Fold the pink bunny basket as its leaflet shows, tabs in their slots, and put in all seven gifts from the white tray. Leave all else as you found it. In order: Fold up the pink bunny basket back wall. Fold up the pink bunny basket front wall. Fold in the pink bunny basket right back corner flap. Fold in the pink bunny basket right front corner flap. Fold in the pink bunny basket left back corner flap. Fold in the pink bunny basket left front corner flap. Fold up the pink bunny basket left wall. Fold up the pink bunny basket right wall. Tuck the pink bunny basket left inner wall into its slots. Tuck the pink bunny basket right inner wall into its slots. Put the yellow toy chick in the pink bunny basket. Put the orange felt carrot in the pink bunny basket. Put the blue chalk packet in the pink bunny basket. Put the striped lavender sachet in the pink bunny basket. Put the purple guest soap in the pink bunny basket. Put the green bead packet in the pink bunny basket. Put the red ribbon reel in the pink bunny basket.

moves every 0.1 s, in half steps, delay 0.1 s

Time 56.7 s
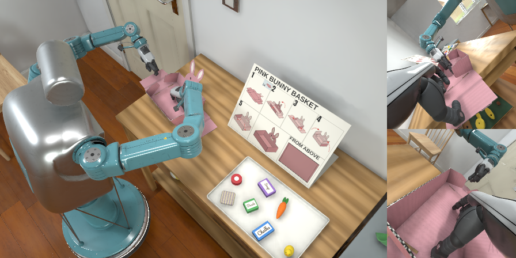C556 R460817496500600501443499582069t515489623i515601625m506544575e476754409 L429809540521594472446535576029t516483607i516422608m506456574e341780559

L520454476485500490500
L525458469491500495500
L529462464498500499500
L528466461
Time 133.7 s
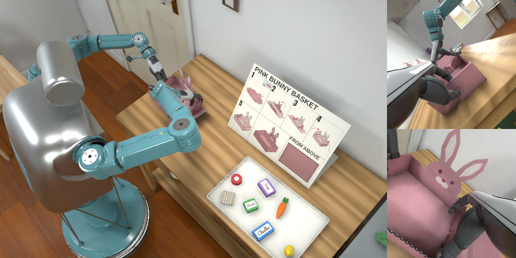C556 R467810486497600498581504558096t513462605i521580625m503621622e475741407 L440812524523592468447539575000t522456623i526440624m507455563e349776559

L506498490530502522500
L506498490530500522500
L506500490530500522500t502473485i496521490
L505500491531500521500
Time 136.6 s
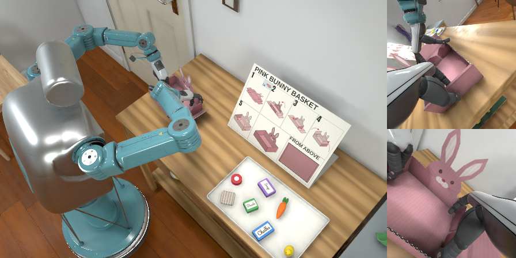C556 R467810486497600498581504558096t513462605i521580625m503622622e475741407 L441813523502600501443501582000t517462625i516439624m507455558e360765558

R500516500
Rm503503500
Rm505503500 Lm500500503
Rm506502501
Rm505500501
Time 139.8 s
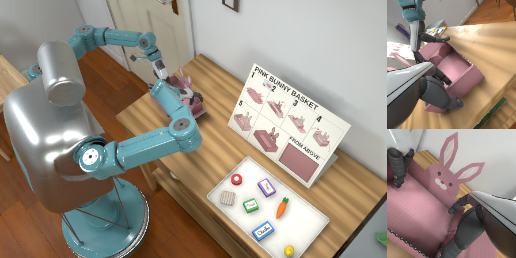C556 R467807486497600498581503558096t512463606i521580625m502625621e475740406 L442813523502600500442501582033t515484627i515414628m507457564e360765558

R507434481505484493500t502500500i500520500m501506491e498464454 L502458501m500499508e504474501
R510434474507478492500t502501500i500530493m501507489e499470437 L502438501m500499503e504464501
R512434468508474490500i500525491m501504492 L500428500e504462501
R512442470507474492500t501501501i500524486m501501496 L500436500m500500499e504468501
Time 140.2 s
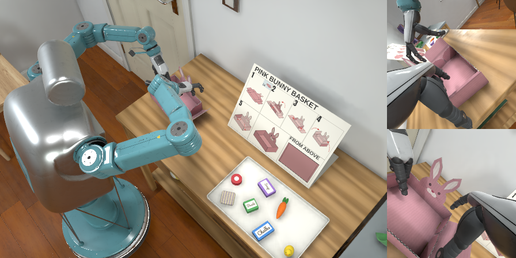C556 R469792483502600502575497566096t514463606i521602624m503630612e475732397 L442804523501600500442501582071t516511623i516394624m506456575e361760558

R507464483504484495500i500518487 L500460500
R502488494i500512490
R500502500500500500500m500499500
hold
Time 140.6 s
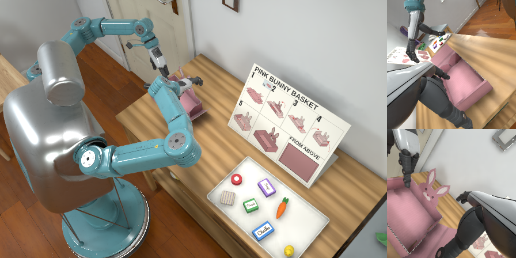C556 R470784479506600506566491575096t515464607i521628609m504631608e474730388 L442795523501600500442501582072t516512623i516394624m507456575e361756559

hold
hold
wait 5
Rt500503503i498496505m500489504
Rt503510509i496488511m500453505
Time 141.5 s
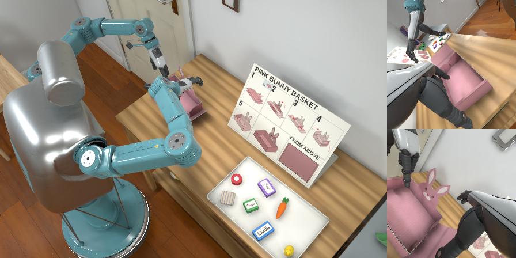C556 R470784479506600506566491574096t515464607i521629607m504630609e474731388 L442795523501600500442501582072t516512623i516394624m507456575e361756559

Rt500517513i495481514m501425485
Rt499520513i496480512m502431466
Rt501515508m502460462
hold
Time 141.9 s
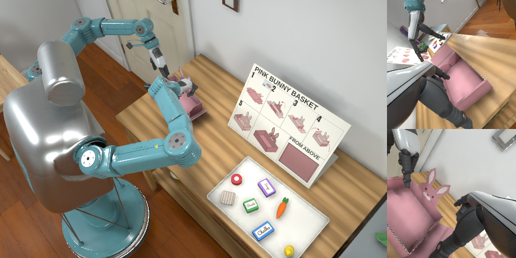C556 R470784479506600506566491574083t515482621i516610622m505551590e474731388 L442795523501600500442501582072t516512623i516394624m507456575e361756559

Rt500503501
hold
hold
hold
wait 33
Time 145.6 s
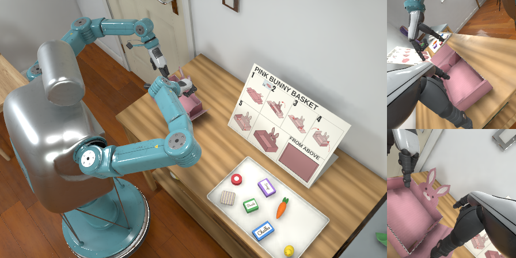C556 R470784479506600506566491574072t515488623i516606624m506543575e474731388 L442795523501600500442501582072t516512623i516394624m507456575e361756559

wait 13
R510502487504484500500t500508502i500491502 L522502466
R518504475509470499500t500514502i500486502 L542506435
R524506466513464501500t500516501i500483501 L548520422501498503500
R522508470513464501500t500512500i500487500 L540538436
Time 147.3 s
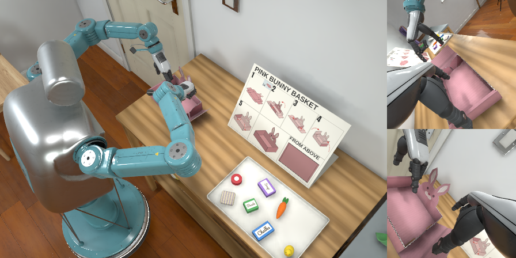C556 R473785475505599511555488582057t515497625i516595626m506543575e474733381 L448796514500600500442500582072t516512623i516394624m507456575e366756556

R519508473511464500500t500509500i500488500 L523564464e527526480
R521508474511464500500t500511500i500487500 L510584487e505536491
R520506476511462500500t500513500i500488500 L501580498e497538497
R521506478511462500500i500495500 L500566500e497534497
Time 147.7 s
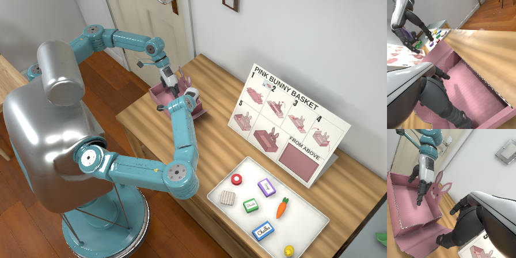C556 R477787470501598520532481593035t515511625i516578625m506543575e472740366 L452810507499600500441500581072t516512623i516394624m507456575e373761552

R521506478511464500500t500509500i500495500 L500548500e497524497
R519506479513464501500t500504499i500492499m500500499 L500534500
R518504481513464499500t500499500i500498500 L500518500
R520508482511464498500t500499500i499500500
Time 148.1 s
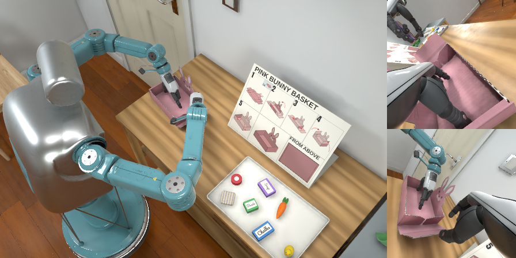C556 R481787466494596528506472596021t515521624i516570625m506543574e470745359 L452818507501600500441500581073t516513622i515394624m507456575e373766551

R519508484511462500500t501511498i501491498m500500499
R517506485511462500500t500502500i499500500m500500501
R516504487511462498500t500505499i500496499m500500501 Lt499498501
R516506487513464499500t499496501i499506501 Lt499497501
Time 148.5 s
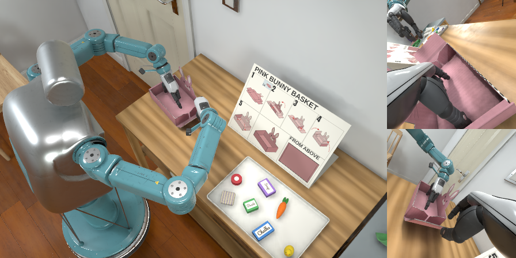C556 R484789462487593533481465592015t516525624i516567625m506543574e470751359 L452818507501600500441500581073t516514622i515394624m507456575e373766551

R514508486513464501500
R515512484513464501500
R518520481513464501500t500499500
R522532476516468504500 Lt499496501
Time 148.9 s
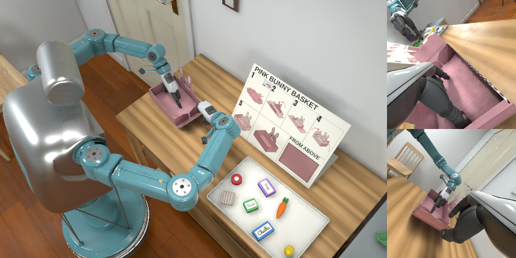C556 R487790459478590538458456579020t515522624i515571625m506543574e472756363 L452818507501600500441500581073t515513622i515394624m507456575e373766551

R519562479518480509500
R508584490519492512500e494572515
R486562520513498510500e492568514 Lt499496500i499500500
R464524548e495546518
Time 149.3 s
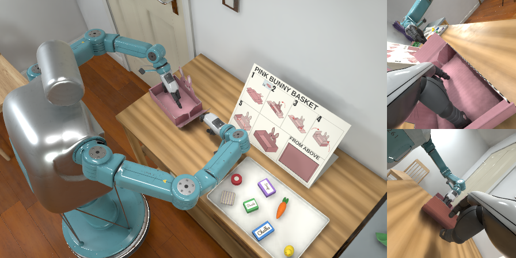C556 R488803456467582546452443567020t515522624i515572625m506543574e473766368 L452818507501600500441500581073t515513622i515394624m507456575e373766551

R454500564e498532521 Lt499494501
R456500562e499524523
R459504561 Li500501500
R459504561
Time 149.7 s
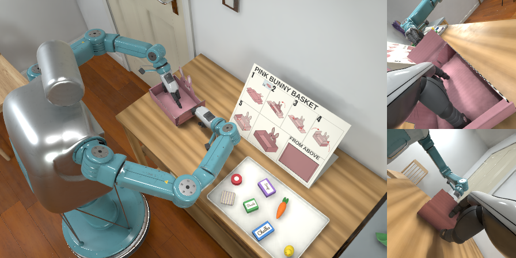C556 R479804469466582546452443566020t515522624i515572625m506543574e472774372 L452818507500600500441500581073t515513622i515394623m507456575e373766551

R462504554499500497500
R469502546497500497500
R474502539491500495500 Li500502501
R479504533485500490500i500505501
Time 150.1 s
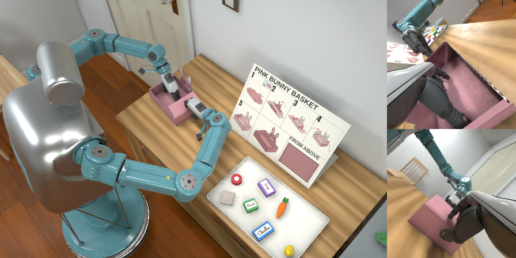C556 R472804479468583545451444567019t515522624i515569625m506543574e473776378 L452818507500600500441500581074t515513622i515393623m507456575e373766551

R488504521478500485500i500503501
R490508513473500481500e515458523 Li500503501
R494512510470500478500
R496514509468500477500
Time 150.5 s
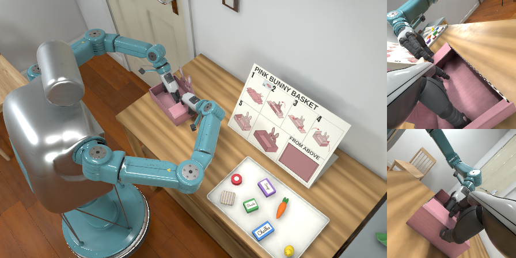C556 R469805483478593530446463575022t515521624i515573626m506543574e475770384 L452818507500600500441500581073t515513622i515393623m507456575e373766551

R497518507468500477500i499499500
R497516507472500478500t500501500 Li501503501
R498512506482500486500
Li501504501
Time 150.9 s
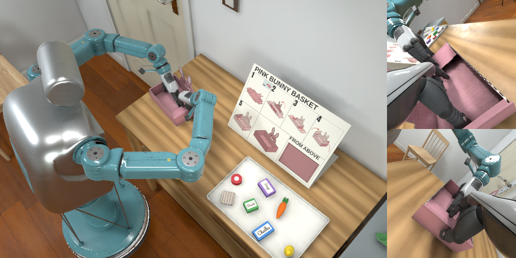C556 R469808483493599510442488580022t515521624i515572626m506543574e477763391 L452818507500600500441500581073t515513622i515393623m507456575e373766551

Rt500502500i500499499
Li501505501
Li500507502
Rt500502500i501499500 Li500509503
R504506500498500499500t500508499i501493499m500500499 Li500511503
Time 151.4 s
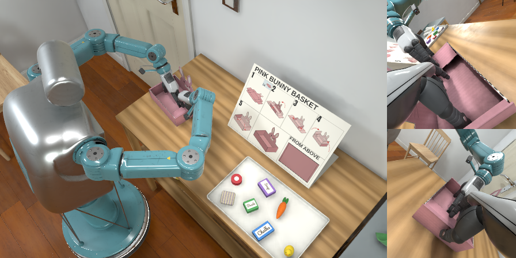C556 R469809483494599508442490581021t515521624i515572625m506543574e477762392 L452818507500600500441500581073t515513622i516393623m507456575e373766551

R508510497493500495500t500507499m500500498 Li500512503
R508512495490500492500m500500497 Li501513503
R506512496488500491500t500504499i500494499 L497518503i501514504
R506510496491500495500 Li501515504
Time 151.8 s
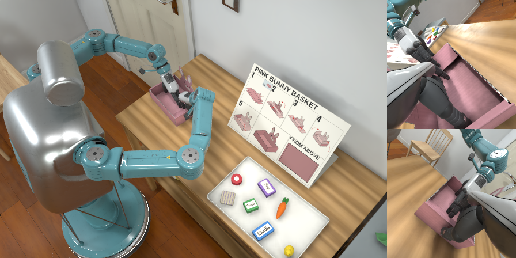C556 R469810482497600504442495581015t515527624i515569625m506543572e477761393 L452817507501600500441501581073t515513622i515395623m507456575e373766551

R506506496t500503499m500500499
R507506494498500499500i501495500 Lt499494501
Rt500502500
R503504497i501495499
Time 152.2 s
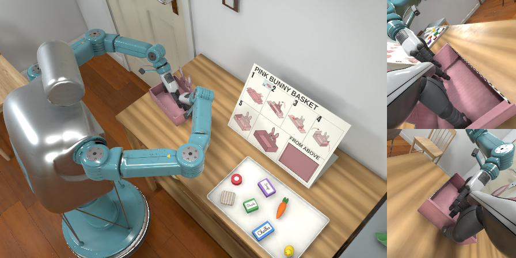C556 R470811481500600500442499581011t515530623i515568625m506543571e477760393 L452817507501600500441501581072t515513622i515397624m507456575e373766551

Rt500502500i500494499
Rt500502500
Rt500502500 L502502501500500500500
Rt500502500i501495499
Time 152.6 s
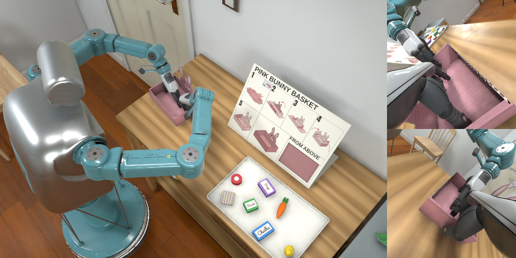C556 R471812481500600500442500581008t516532623i515566625m506543571e477761393 L452817507501600500441501581071t515512622i515397624m507456575e373766551

Rt500503500i501494499
Rt500504499i501493498m500500499 Lt500501500i500507501
Rt500504499i501492498 Li500506501
Rt500505499i501491498 Lt501500500i500505501
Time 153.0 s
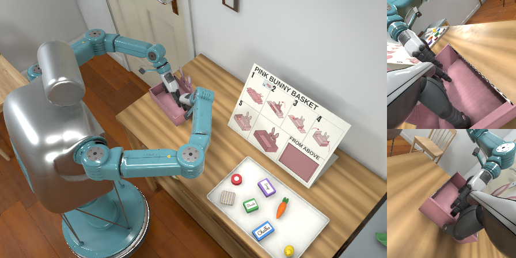C556 R471812481500600500442500581004t516535623i516564625m506543570e477761393 L453817506502600499441502581064t514508623i516404626m507456575e373766551

Rt500505499i501491498m500500499 Lt501499500
Rt500507498i501490497 L496510505t501498500i500504500
R500500500t501509498i502488497 L493518506502502505500i499504500
Rt501510497i502487496m500501499 L491524507504502506500i499503500
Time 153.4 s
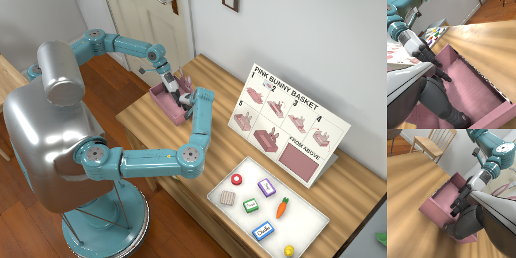C556 R471812481500600500442500581002t516536623i516562625m506543569e477760393 L452817507502600499441502581064t515508623i516403626m507456575e373766551

Rt501511497i502486496 Li500504501
R500502500t501513496i502485495 Lt502500500
Rt501514495i502484494m500500499 Li501506501
Rt502515494i503483494 L496524505i501507501
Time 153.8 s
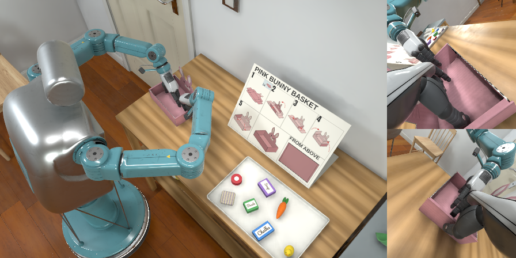C556 R471811481500600500442500581001t515536623i516561625m506544568e477760393 L452817507501600500442501581063t515507623i515401625m507456575e373766551

Rt502516494i503482494m500500499
Rt502517494i503481493m500500499 Lt502501500i501508502
Rt502518493 Lt502501500
Rt502519493i503480492m500500499 Lt503501500i501509502
Rt503520492i504479492m500500499
Rt503521491i504478491
R499502502498500499500 Li501508502
Rt503523490i504476489m500500499
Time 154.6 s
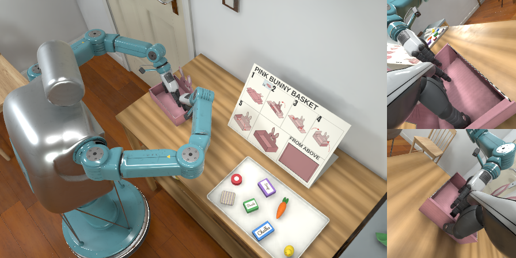C556 R471811481500600501442499581001t516536623i516560625m507544566e477761393 L452817507501600499442501582063t515507623i515402626m507456575e373767551

R500502500509500505500
R503502499520500514500t504525489i505475489m500501498 Lt503500500
R503502497528500522500t504526488i505476489 Li501507501
R501502498532500523500 Li501506501
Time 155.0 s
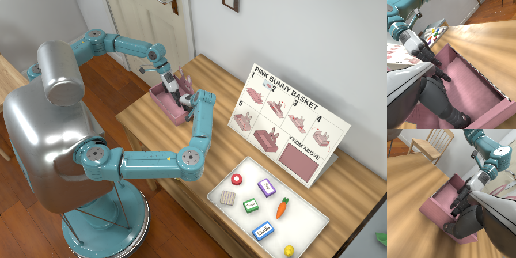C556 R471812481496600507442492581000t515537623i516557624m507544565e477763390 L452817507501600499442501582063t515507623i515402626m507456575e373767551

R501502498532500523500t504527487i504479489m500500499
R501504498532500523500t504527487
R502504501528500522500i504478489 Li501505501
R499502502521500517500t504525488i504477488
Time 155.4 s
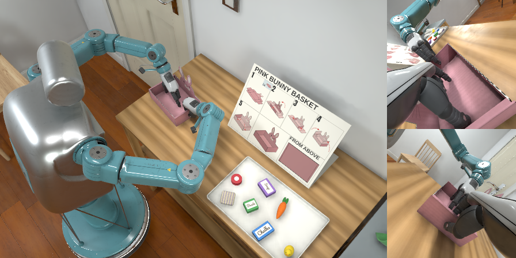C556 R471812480480594528445466576000t516540622i517555624m507545563e475772383 L452817507501600499442502582064t516508622i516402626m507456575e373767551

R498502506508500507500
R495500507495500496500e504486506
R495498509485498488500e509470514
R494498510477498482500e513462522
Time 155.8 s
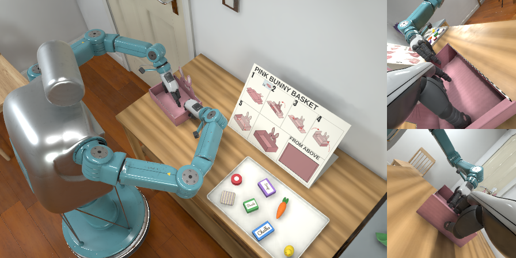C556 R471812480476591534447459574000t516540622i517555624m507545563e474774382 L452817507501600499442502581064t516508622i516402626m507456575e373767551

R494498510471500480500
R494500510469500479500 Li500505501
R494500510469500479500
R494500510470500478500 Lt502500500
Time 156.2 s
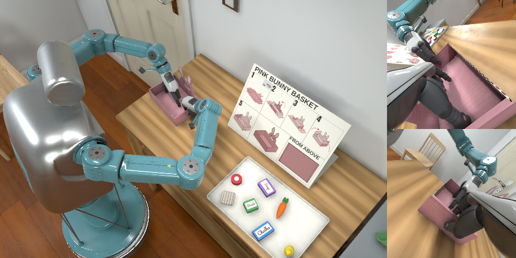C556 R471812480489598515443481580000t516540622i517555624m507545563e477766387 L452817507501600499442501581064t516508622i516402626m507456575e373767551

R495500509479500483500t504526487
R498500506490500492500
hold
hold
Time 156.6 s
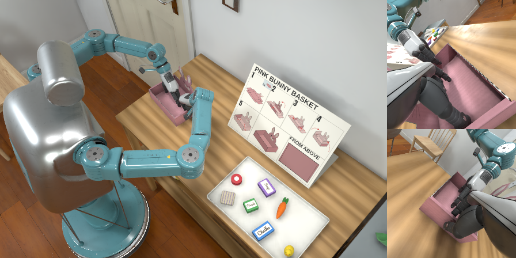C556 R471812481500600500442500581000t516539622i517554623m507545563e477761393 L452817507501600499442501582064t516508622i516402626m507456575e373767551

hold
R499508504
R499514504t504521492i503484493
R499520504t503516494i501489496
R497524503t502513495i499491496
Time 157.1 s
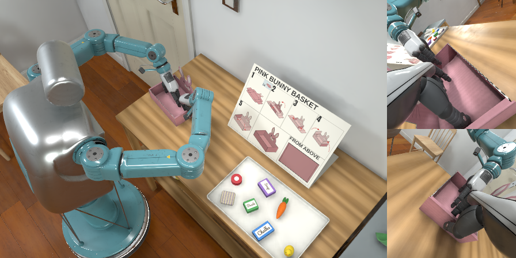C556 R471812481501600501442500581000t516539622i519554624m507545563e477761393 L452817507501600499442501582064t516508622i515402626m507456575e373767551

R495530502t499511496
R499532504t500509497i501493497
Rt500509498i501495499
R500524500497500501500t500509497i500497499 Lt503500500
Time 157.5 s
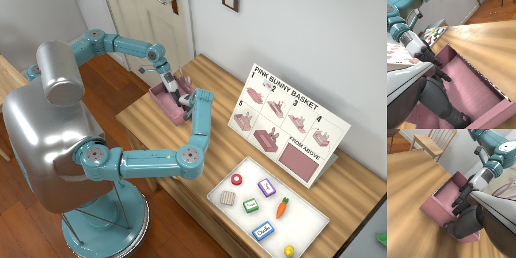C556 R470813481501600501442500581000t516537623i517553623m507545562e477762393 L452817507501600499442501582064t516508622i515402626m507456575e373767551

Rt500509497
Rt500509498i500498499 Lt504500500i501505501
Rt500508498
hold
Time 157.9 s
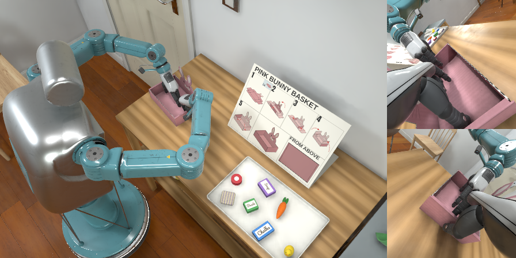C556 R470814481501600500442500581000t516536623i517553623m507545560e477762393 L452817507501600499442501582064t516508622i515402626m507456575e373767551

Li501505501
hold
Ri500498500
Rt500508498
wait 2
Li501506501
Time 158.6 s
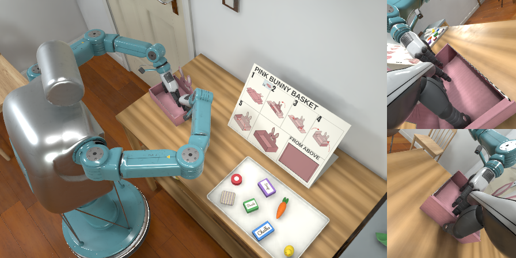C556 R470814481501600500442500581000t516536624i517553624m507545560e477762393 L452817507501600499442501582064t516508622i515402625m507456575e373767551

hold
hold
hold
Li501507501
Ri500498499 Li501508502
hold
hold
Lt503500500
hold
hold
hold
hold
Li501507501
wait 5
Li501508502
hold
hold
